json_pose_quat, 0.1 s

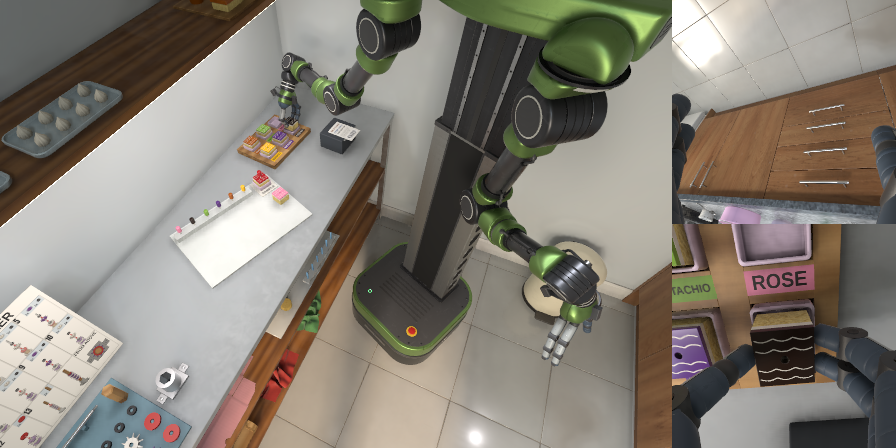R 74 -746 72, 1 1 -100, -95 -30 -1, 39, tips 0 -28 145, 12 28 147, -12 28 147. L 174 520 214, 21 37 -90, -97 16 -16, 126, tips 0 75 145, 12 -74 147, -12 -74 147. Base. Camera 773 397 1119, -37 -46 -81, -75 66 -3
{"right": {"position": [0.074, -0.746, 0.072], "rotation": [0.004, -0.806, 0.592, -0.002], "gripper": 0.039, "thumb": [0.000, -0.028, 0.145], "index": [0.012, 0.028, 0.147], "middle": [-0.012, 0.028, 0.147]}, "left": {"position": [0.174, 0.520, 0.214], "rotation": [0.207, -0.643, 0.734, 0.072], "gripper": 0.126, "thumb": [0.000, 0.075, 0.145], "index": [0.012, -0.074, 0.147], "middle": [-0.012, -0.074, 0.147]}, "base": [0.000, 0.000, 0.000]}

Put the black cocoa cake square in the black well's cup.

{"right": {"position": [0.074, -0.746, 0.066], "gripper": 0.024, "thumb": [0.000, -0.026, 0.144], "index": [0.012, 0.026, 0.146], "middle": [-0.012, 0.026, 0.146]}, "left": {"position": [0.174, 0.520, 0.215], "rotation": [0.206, -0.643, 0.734, 0.072]}}
